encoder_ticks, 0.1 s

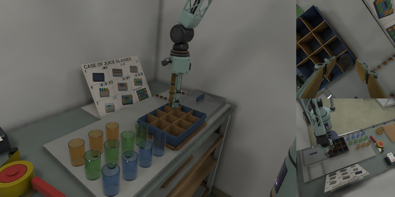R joints 4 34 120 0 25 -49, 676 -46 947, 0 0 -100, 71 -71 0, 76. Torso joints 151. Camera 202 780 1363, 57 -72 -40, -77 -64 5
2094,2439,3415,2051,2336,1488,76,151

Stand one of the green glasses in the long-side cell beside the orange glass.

2094,2432,3413,2050,2344,1488,76,151
